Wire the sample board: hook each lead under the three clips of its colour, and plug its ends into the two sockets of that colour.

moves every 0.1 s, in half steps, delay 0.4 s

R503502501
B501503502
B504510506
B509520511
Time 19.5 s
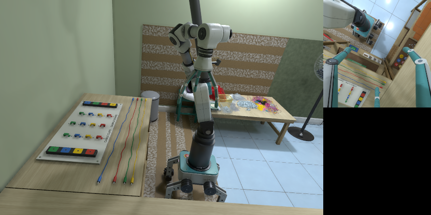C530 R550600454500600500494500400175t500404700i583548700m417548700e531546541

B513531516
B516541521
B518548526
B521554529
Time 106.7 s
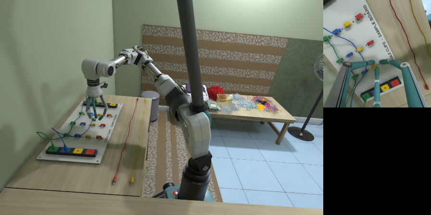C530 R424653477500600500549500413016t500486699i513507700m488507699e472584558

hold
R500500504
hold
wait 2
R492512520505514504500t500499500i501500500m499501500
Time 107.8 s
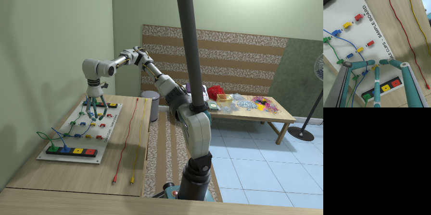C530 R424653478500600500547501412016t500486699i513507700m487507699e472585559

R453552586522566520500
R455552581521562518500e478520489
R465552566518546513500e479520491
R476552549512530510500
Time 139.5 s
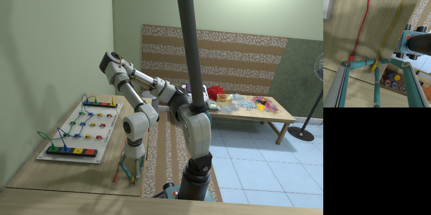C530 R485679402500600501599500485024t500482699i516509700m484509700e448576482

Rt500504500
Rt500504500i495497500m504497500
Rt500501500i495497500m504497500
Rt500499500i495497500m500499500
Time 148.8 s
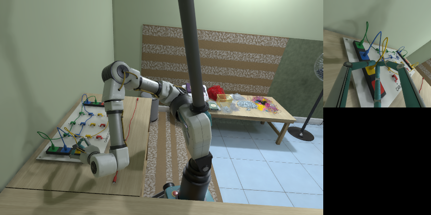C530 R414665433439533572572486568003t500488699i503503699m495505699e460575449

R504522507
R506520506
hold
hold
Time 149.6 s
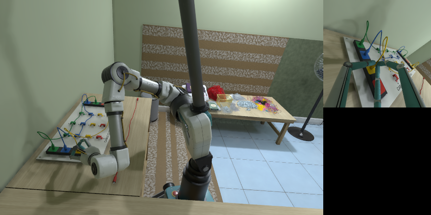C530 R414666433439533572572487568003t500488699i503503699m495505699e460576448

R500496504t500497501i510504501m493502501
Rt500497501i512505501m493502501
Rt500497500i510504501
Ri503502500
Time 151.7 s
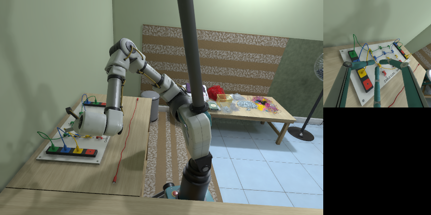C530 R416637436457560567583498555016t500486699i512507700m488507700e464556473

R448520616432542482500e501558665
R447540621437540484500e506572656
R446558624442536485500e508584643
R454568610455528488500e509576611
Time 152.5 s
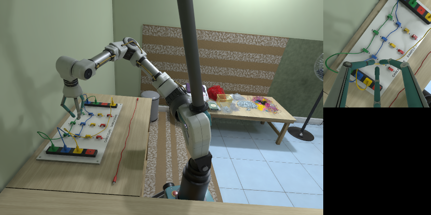C530 R402645467495599515600504509016t500486699i512507700m488507700e462569532

hold
R502502504
hold
R515506510503500501500t500499500i501500500m499501500e495506498
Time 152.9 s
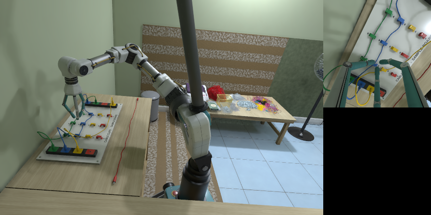C530 R397653477500600500600500498016t500486700i512507700m488507700e463578544

R536514521509500500500e498520513
R564526536516500501500m499500500e509518525
R590536550522500499500e520512533
R606540559529500498500e521516536
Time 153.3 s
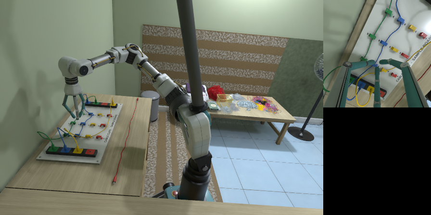C530 R397653478500600500600500498016t500486699i512507700m488507700e463578544

R615542563531500499500e518528538
R616544565531500499500e518524534
R616546565531500499500
R602548559529500498500
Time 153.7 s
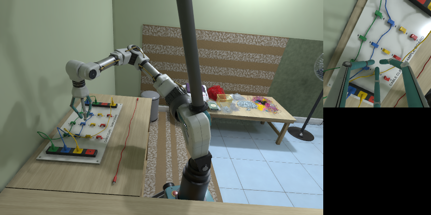C530 R407657484500600509600500498018t500485700i513507700m487507700e466581550

R578550549521500498500
R550552539
R528548531506500499500
R513538520t500505500i495498500m505497500
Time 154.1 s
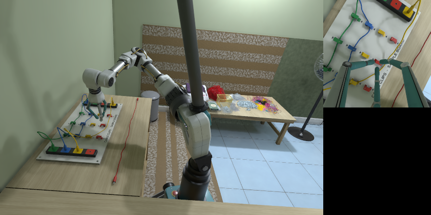C530 R426664495500597526600501498018t500485700i513507700m487507700e471586558

R504526512502500499500
Rt500505500i495497500m505497500
Rt500505500i496497500m505497500
R502502504t500505500i496497500m505497500
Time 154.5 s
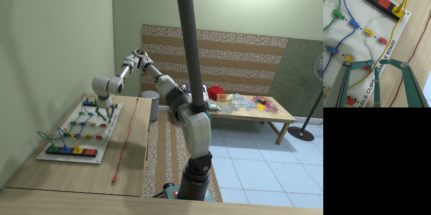C530 R434671502500594533600501498018t500485700i513507700m487507700e473590562

Rt500506500i495497500m506497500
Rt500507499i494496499m507496499
Rt500508499i493496499m508496498
Rt500503499i492495499m505498498
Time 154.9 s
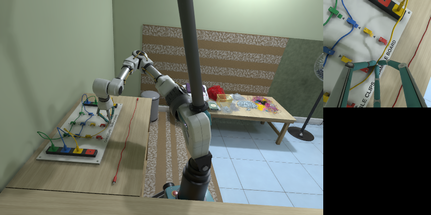C530 R434673502500594534600500498005t500491700i508505700m492504700e473592562

Rt500507497i492495496m510494496
Rt500512495i486491493m515491493
Rt500514495i485491493m516490493
Ri485491493
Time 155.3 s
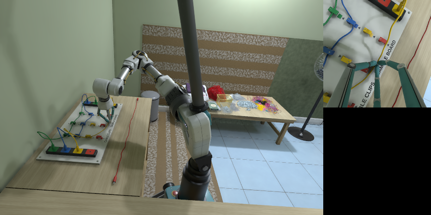C530 R434673502501594534600500498003t500493701i507505702m493504702e473592562

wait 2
R489486506496502500500
R475472509492504502500
R449470518485508501500e510492506
R425480526477510503500
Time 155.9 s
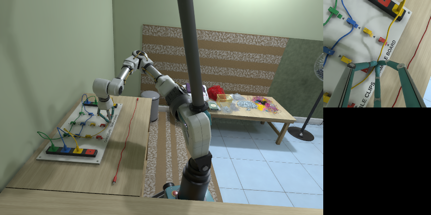C530 R434673502501594534600500498000t500493701i506504701m496504701e473592562

R409492530472514503500
R402498534471514504500
R401500535469516505500
R402502534469514505500
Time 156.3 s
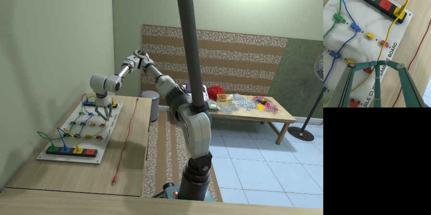C530 R429670503501596529600500496000t500494701i506504701m496504701e474592564

R417512531473514505500e495508498
R436524525478510505500
R467534515486506503500
R496538509
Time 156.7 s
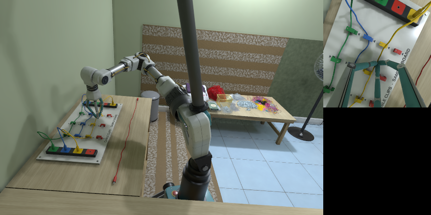C530 R413669507501599512599500487000t500494701i506504701m497504701e476595567

R525530505496494502500
R547518502498486501500
R560508502500478500500
R566504501500474500500
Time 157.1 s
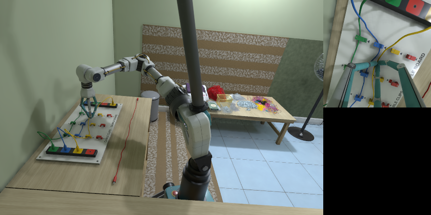C530 R404673509500600501598500482000t500494701i506504701m497504701e476598568

R568502500500474500500
R564502502500476500500m513491494
R547502502500482500500t500508497i490494495m508494496
Rt500499498i499499497m498499498
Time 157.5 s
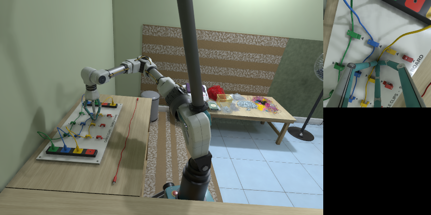C530 R410676510500600500599500490000t500494701i506504701m497504701e480602571

Rt500493499i505503498m491503499
Rt500492499i507503499m490504499
Rt500493500m492504500
Rt500498500m497501500
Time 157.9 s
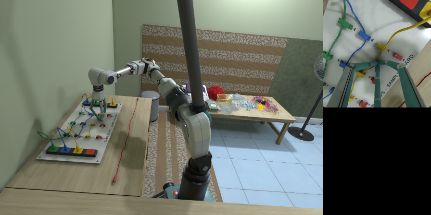C530 R419676509499600500600501502000t500493700i506504701m497504700e486606576

hold
Rt500503499i496498499m503498499
Rt500507498i491495497m509495497
R501498502t500507498i490494497m510495497
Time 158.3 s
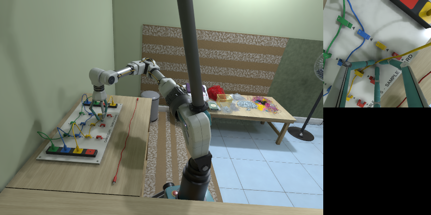C530 R420676509500600500600500503017t500484699i513507699m487508699e486606576

R495482503t500502499i496498498m504498499
R488460502t500495501i505503501m494504502e485470485
R486436503t500491502i510506502m489507503e483460482
R486414503i510505502m490506502
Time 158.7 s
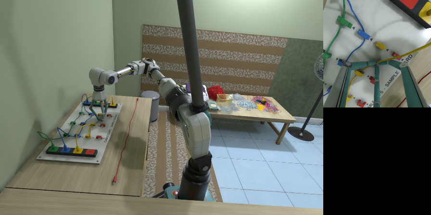C530 R420676509500600500600500503006t500489698i508504698m492504697e486606576

R486398503
R478394501500502500500t500503500i498499500m502499500
R447418494500504500500t500504499i496498499m505497499e458440454
R412448488500506500500t500508497i491495497m509494497e439436437
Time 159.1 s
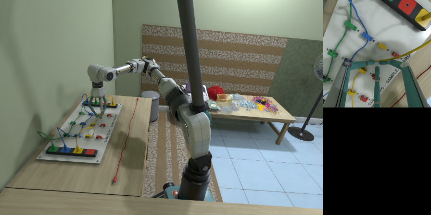C530 R418669510500600500600500503019t500483699i513508699m487508699e486603575

R397476485500506500500t500501500i499499500m501499500
R403490488500506500500t500502500i498499500m502499500
R434496492t500498502i503502502m497502502
Rt500502500i498499500m503499500
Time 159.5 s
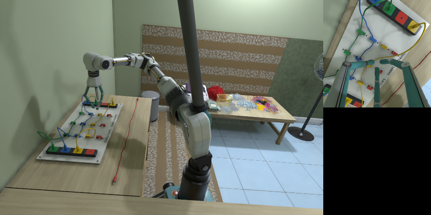C530 R413653509500600500600500502017t500485699i513508699m488507699e483597572

Rt500499501i502501501m498501501
Rt500499500
Ri502501501
hold
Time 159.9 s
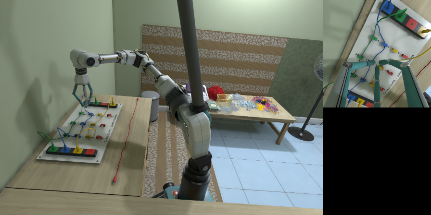C530 R398651507500600500600500499013t500487699i511507699m489506699e474590562

R515506508504506500500t500499500m498501500
R538510516512512498500
R567516528524522494500t500499500e513492507
R595522538535530493500e516490509
R612528545541538492500e516492509
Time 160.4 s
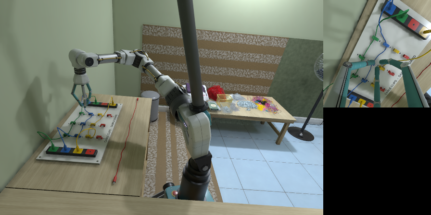C530 R397651506500600500600500499016t500486699i513507700m488507699e473590562

R621530549544540493500e516492509
R608534547539536493500
R583540542530528493500
R556544534520518494500
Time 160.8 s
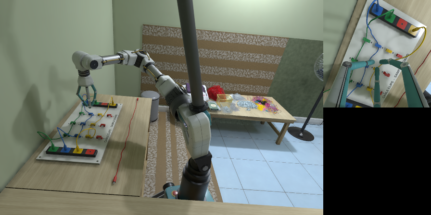C530 R406653510502599511599499489018t500485699i513507700m486508699e475590564

R533546528
R517538520t500505500i495497500m504498500
R508524511
Rt500505500i495497500m504498500
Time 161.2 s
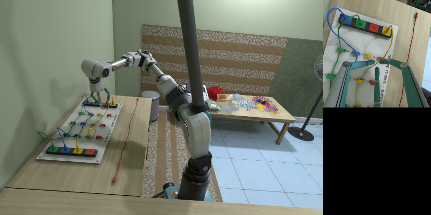C530 R424657519510595531595500469018t500485699i513507700m486508699e479591567

R502506504t500505500i495497500m504498500
Rt500505500i495497500m504498500
Rt500505500i495497499m504498500
Rt500506499i494496499m504497500
